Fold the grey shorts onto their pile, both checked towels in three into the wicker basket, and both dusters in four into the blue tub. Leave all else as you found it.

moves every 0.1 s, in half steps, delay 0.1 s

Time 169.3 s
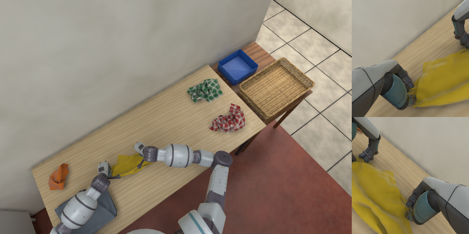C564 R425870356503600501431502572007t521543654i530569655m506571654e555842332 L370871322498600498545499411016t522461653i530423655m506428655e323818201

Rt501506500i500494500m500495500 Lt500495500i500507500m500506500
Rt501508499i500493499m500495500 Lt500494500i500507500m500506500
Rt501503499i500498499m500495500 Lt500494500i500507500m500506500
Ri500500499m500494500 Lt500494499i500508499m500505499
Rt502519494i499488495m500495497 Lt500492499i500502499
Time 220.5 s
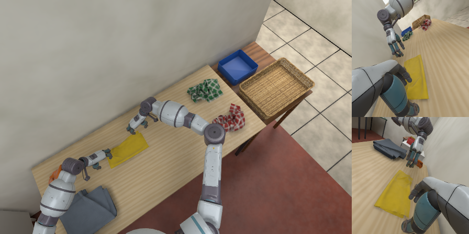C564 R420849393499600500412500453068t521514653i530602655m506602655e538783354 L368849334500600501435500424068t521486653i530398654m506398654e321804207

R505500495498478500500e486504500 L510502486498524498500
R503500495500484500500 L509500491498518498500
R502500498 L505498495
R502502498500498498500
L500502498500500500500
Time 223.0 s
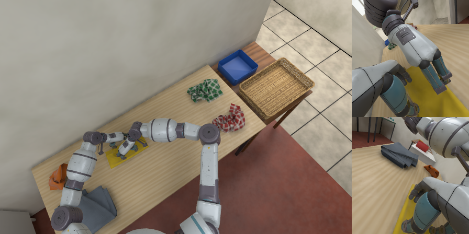C564 R403863353501600500415501447068t521514653i530602655m506602655e532786355 L388863370500600498415499448068t521486653i530398654m506398654e346809251

R495520497 L507520503
hold
R500500500 L500500498
hold
hold
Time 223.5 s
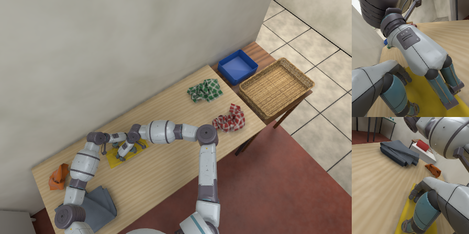C564 R401868352501600500415501447068t521514653i530602655m506602655e530788355 L390867371499600499415499448068t521486653i530398654m506398654e347812252

hold
R500506502 L500506500
R498512502 L502512500
R496516503 L502516500
R497514505 L500516500
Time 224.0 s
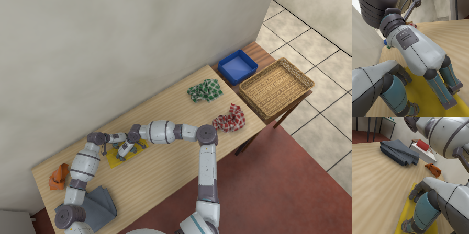C564 R401869352501600500415501447068t521514653i530602655m506602655e529789355 L390869371499600499415499448068t521486653i530398654m506398654e348812252

R498508502 L498510500
hold
R500506502
Rm499501500
hold
Ri499501499
Rm500502500 L498502502
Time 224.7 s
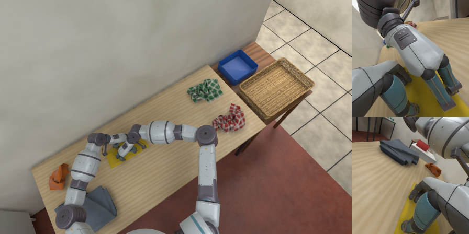C564 R401870353500600500415500447068t521514653i530602655m506602654e529790354 L390871371499600499415499448068t521486653i530398654m506398654e348813252

Rt501500500 Lt500501500
hold
Ri501500501m500501501
Lm500499500
Rt500499500 Lm500499501
hold
L500504502
L500508502
hold
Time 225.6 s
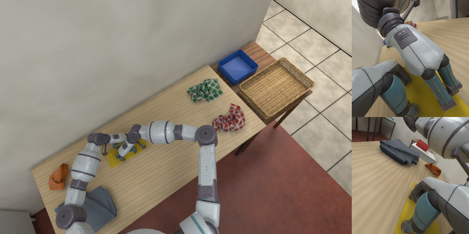C564 R401870353500600500415500447068t522514653i530602655m506602654e529790355 L390871371499600499415499448069t521487653i530398654m506398655e348813252

Rm499502501 L498508500t500499500m500498500
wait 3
Rm500502501
Rt500503500i500497500m500497500 Lt500496500i500504500m500503500
Rt500505500i500495500m500495500 Lt500495500i500505500m500505500
Rm500495500 Lt500495500i500505500
Rt500505500i500495500m500495500 Lt500495500i500505500m500505500
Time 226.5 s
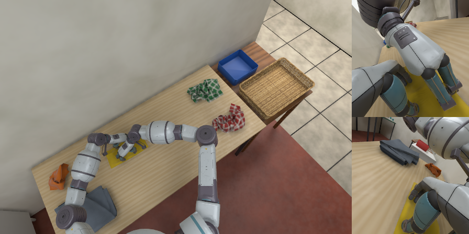C564 R401870353500600500415500447063t522516653i530599655m506599654e529790354 L390871371499600499415499448064t521485653i530401654m506401654e348814252

Rt500504500i500495500m500495500 Li500505500m500504500
Rt500504500i500494500m500495500 Lt500496500i500505500m500504500
Rt500504500i500494500m500495500 Lt500496500i500505500m500504500
Rt500504500i500494500m500495500 Lt500495500i500505500m500504500
Rt500504500i500494500m500495500 Li500504500m500504500
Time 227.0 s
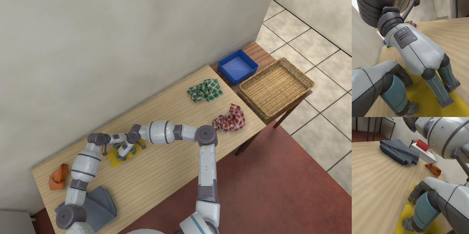C564 R401870353500600500415500447051t522521653i530592655m506592654e529790355 L390871371499600499415499447054t521481653i530408654m506407654e348814252

Rt500504500i500494500m500495500 Lt500495500i500505500m500504500
Rt500505500i500493500m500495500 Lt500495500m500504500
Rt500505500i500493500m500495500 Lt500495500i500505500m500504500
Rt500505500i500493500m500495500 Lt500495500i500505500m500504501
Rt500505500i500493500m500495500 Lt500494500i500505500m500504501
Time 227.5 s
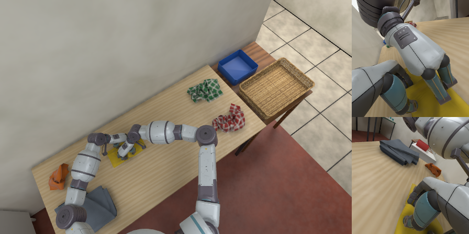C564 R401870353500600500415500447037t522527653i530584655m506585654e529790354 L390871371499600499415499447043t521477653i530414655m506413654e348813252

Rt500505500i500493500m500495500 Li500505500m500505500
Rt500505500i500492499m500495500 Lt500494500i500505500m500505500
Rt500506500i500492499m500495500 Lt501494500i500505500m500505500
Rt500506500i500493500m500495500 Lt501493500i500505500m500505500
Rt500506500i500495500m500495500 Lt500493500i500505500m500505500
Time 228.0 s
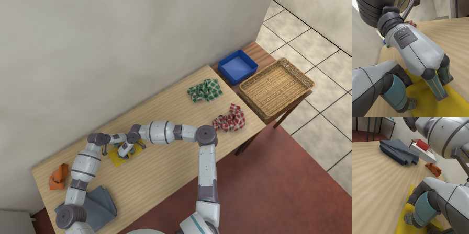C564 R401870353501600500415501447021t522534654i530573655m506577655e529790355 L390871371499600499415499447030t521471654i530421655m506421655e348813252

Rt500507500i500494500m500495500 Lt500493500i500506500m500505500
Rt500507500i500494500m500495500 Lt500493500i500506500m500505500
Rt500507500i500494500m500495500 Lt500492499i500506500m500505500
Rt500507499i500493499m500495500 Lt500492499i500506500m500505500
Rt500508499m500495500 Lt500492500i500506500m500505500
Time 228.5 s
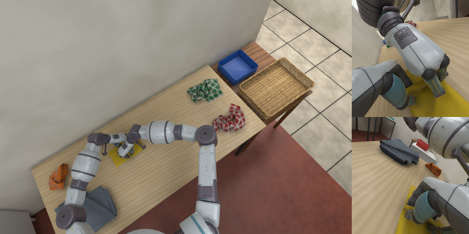C564 R401870353501600500415501447005t522542654i530565656m506569655e529790355 L390871371499600499415499447013t521463654i530430655m506429655e348813252

Rt500503499m500494500 Li500507500m500505500
Rm500494499 Lt501493500i500507499m500505500
Rt500511497i500492497m500497498 L500510502t501498499i500506499m500506500
Rt502525492i499484494m501494496 Lt501496499i500504499m500503500
Rt504538485i498476489m501490494 Lt502481494i499512495m500505497
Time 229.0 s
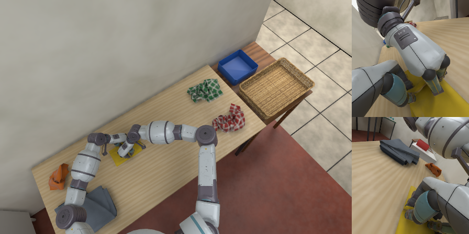C564 R401870353501600500415501447002t521542654i530563655m505564655e529790355 L390871371499600499415499447003t521460654i530437655m506436655e348813252

Rt504540482i497473487m501489493 Lt504467489i499519492m501508495
Rm501489494 Lt505458482i498526488m501511493
hold
hold
hold
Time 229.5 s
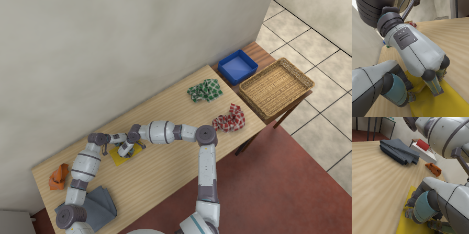C564 R401870353501600500415501447000t522543654i531563655m506564654e529790355 L390871371499600499415499447000t521457654i530437655m506437654e348813252

Rt504540483
Lt504459482
hold
Rm501488494
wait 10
R500500500 L498500500
R500490500e502490500 L498492500
R500482500e504482501 L498482500
R500476500 L500474500
R502476498 L500474498e494484499
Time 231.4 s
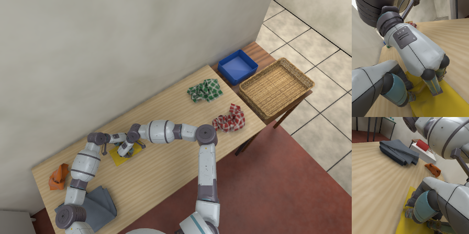C564 R400868353501600500415501447000t522543654i531563655m505564654e529788355 L390869372499600499415499447000t522457654i530438655m506437654e348812252

R500470500 L498470500
R502476500 L500474500
R502484500 L500480500
R500490500 L498486502
hold
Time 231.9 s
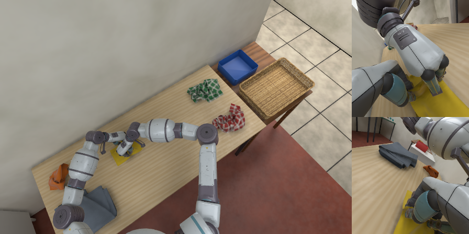C564 R401862353501600500415501447000t522543654i531563655m505564654e530785355 L390862371499600499415499447000t522457654i530438655m506437654e347809252

hold
hold
hold
R502484500 L500484500
R502464500 L500466500
R500448500 L500448500
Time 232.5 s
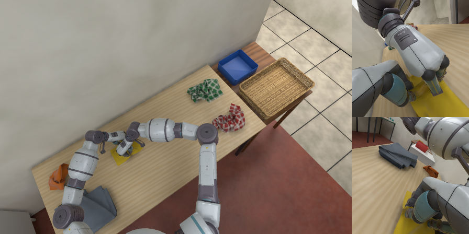C564 R401860353501600500415501447000t522543654i531563655m505564654e530785355 L390861371500600499415499447000t522457654i530438655m506437654e346808252

R500442498e504470499 L500442498e492468501
R500440500e504468499 L498438500e492462499
R500440502e504472499 L498438500
R500442500e506476499 L500438500
R502440500e504474499 L502438500
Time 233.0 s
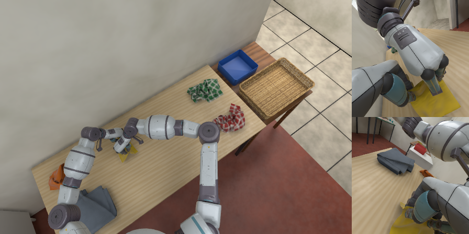C564 R401845353501600500415501447000t522543654i531563655m505564654e531778355 L390846371499600499415499447000t522457654i530438655m506437654e345800253

R502440500e500470498 L500438500
R500440500 L500440500
R500448498 L500446500
R502464498 L500462500
R498476502 L498474502
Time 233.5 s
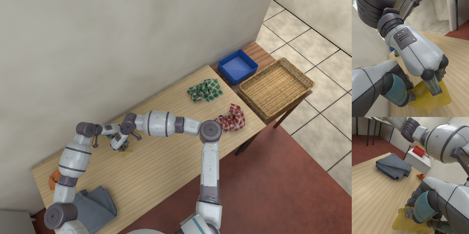C564 R401830353501600500415501447000t522543654i531563655m505564654e532771354 L390831371499600499415499448000t522457654i530437655m506437654e345792254

hold
R500500500 L500500500
hold
hold
hold
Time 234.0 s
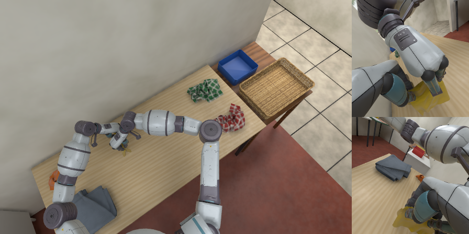C564 R401827353501600500415501447000t522543654i531563655m505564654e532770354 L390827371500600499415499447000t522457654i530437655m506437654e345791254

hold
hold
hold
hold
hold
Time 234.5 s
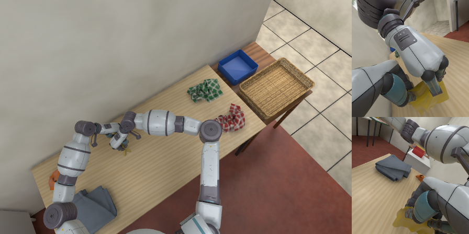C564 R401827353501600500415501447000t522543654i531563655m505564654e532770354 L390827371499600499415499447000t522457654i530437655m506437654e345791254

hold
R498496500 L496496501
R489476508500498500500 L485476506500496500500
R478452513500494500500e472480500 L473452510502494500500
R472440516500492500500e464472499 L466440513502492500500
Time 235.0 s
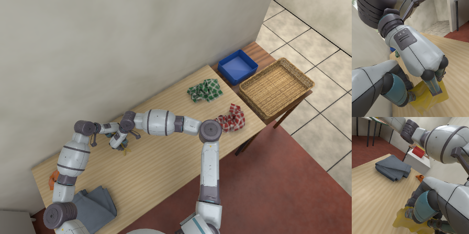C564 R400825354501600500416500447000t522543654i531563655m505564654e530770354 L389825372500600499415499447000t522457654i530437655m506437654e345790254

R474446514500492500500e464478499 L467446511500492500500
R483466511 L479464507
R495490505 L494488503500498500500
L500500502
hold
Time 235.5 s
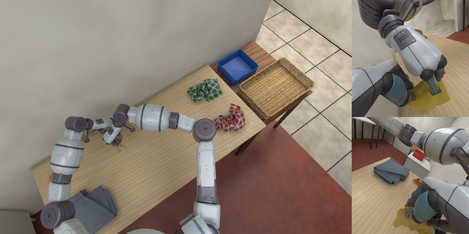C564 R395814357500600500418500442000t522543654i531563655m505564654e523766354 L382815374500600500418500442000t522457654i530437655m506437654e345785255

hold
hold
hold
L500500498
hold
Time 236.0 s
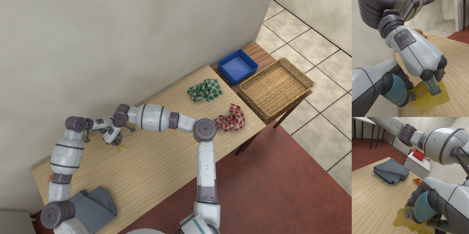C564 R395814357500600500418500442000t522543654i531563655m505564654e523765354 L383815374500600500418500442000t522457654i530437655m506437654e345784255

hold
hold
hold
hold
B500499500
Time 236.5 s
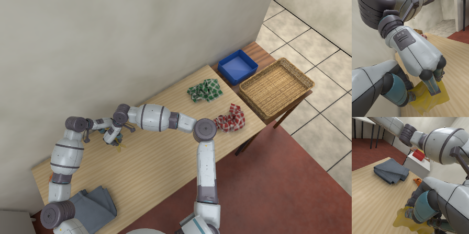C564 R395814357500600500418500442000t522543654i531563655m505564654e524766354 L383815374500600500418500442000t522457654i530437655m506437654e345785255

B500498500
B500497500
B500496500
B500494500
B500493500
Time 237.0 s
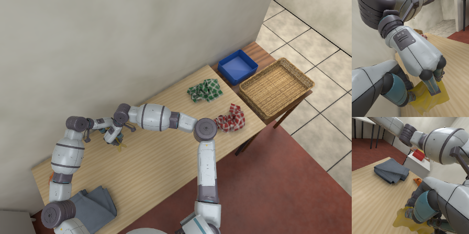C564 R396814358500600500418500442000t522543654i531563655m505564654e524766355 L383815375500600500418500442000t522457654i530437655m506437654e346785256

B500491500
B501490499
B501489499
L500500502 B500488500
R500500500 B500486500
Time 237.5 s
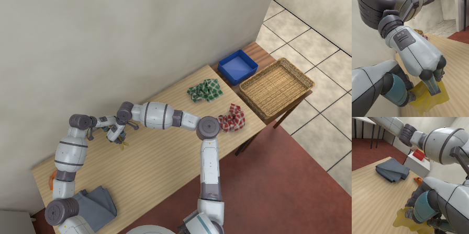C564 R400814361500600500418500443000t522543654i531563655m505564654e529765358 L388815378500600500418500442000t522457654i530438655m506437654e350785259

B500485500
B501484500
B501483500
B500482500
B500481500
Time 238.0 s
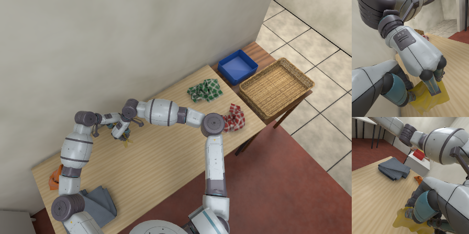C564 R406814365500600500418500443000t522543654i531563655m505564654e535765363 L394814383500600500418500442000t522457654i530437655m506437654e356784264

B501479500
B501478500
B500477500
B500476499
B501474499
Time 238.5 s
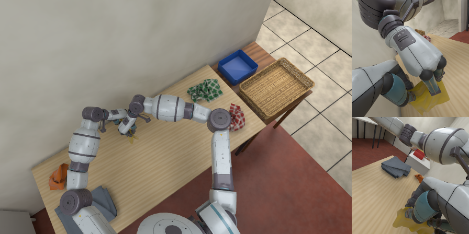C564 R415814372500600500418500443000t522543654i531563655m505564654e544765369 L403815389500600500418500442000t522457654i530437655m506437654e365784270

B501473500
B501473500
B501472500
B501471500
B501469500
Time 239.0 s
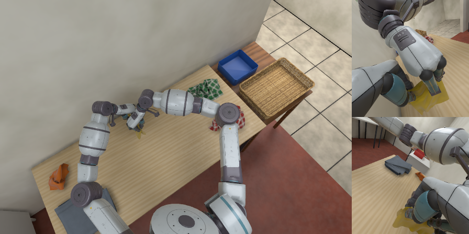C564 R427814381500600500418500443000t522543654i531563655m505564654e556765378 L415815398500600500418500443000t522457654i530437655m506437654e377784279

B500469500
B500468500
B501467499
B501466499
B501465500
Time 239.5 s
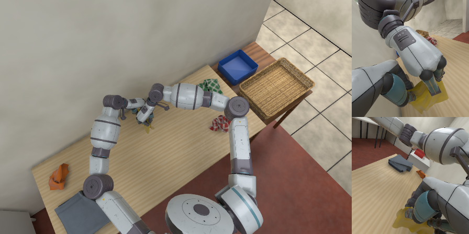C564 R441814390500600500418500443000t522543654i531563655m505564654e569765387 L429814408500600500418500443000t522457654i530437655m506437654e390784289

B501465500
B501464500
B501463499
B501462500
B501462500
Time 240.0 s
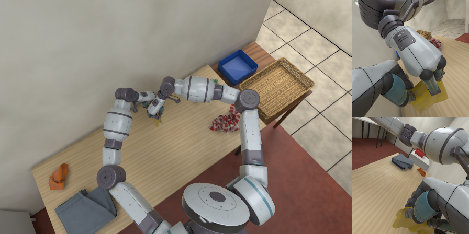C564 R456814402500600500418500443000t522543654i531563655m505564654e585765399 L444815419500600500418500443000t522457654i530437655m506437654e406784300

B501462500
B501461499
B501460499
B501460500
B501460500
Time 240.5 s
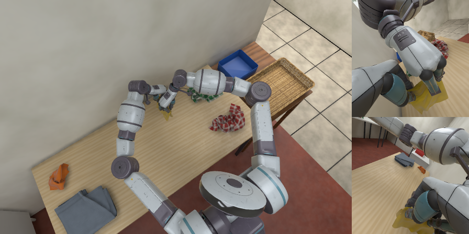C564 R473814414500600500418500443000t522543654i531563655m505564654e602765411 L461815431500600500418500443000t522457654i530437655m506437654e423784313

B501459500
B501458500
B501458500
B501458499
B501458499
